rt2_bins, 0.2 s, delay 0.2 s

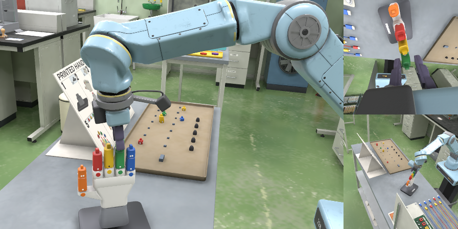R 660 120 1119, -6 -14 -99, 47 -88 10, 27. Base. Camera 468 714 1430, 14 -92 -37, -98 -17 7

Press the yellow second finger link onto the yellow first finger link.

0 131 112 150 128 128 124 159 128 128 128
